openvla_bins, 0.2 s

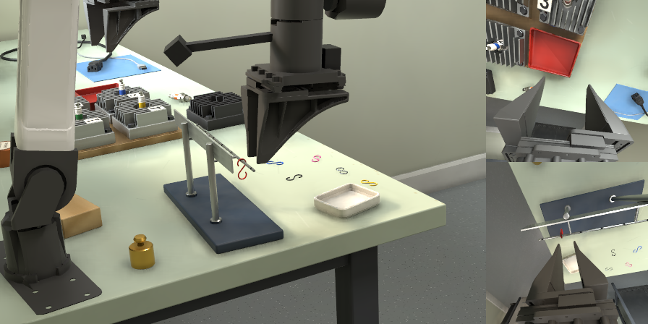R 16 -13 906, -1 95 30, -36 -28 89, 24. L -258 -218 1479, 4 94 33, -50 -27 82, 75. Camera 383, -7 -94 -33

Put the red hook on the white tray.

126 132 127 128 128 128 65 128 128 128 128 128 128 255
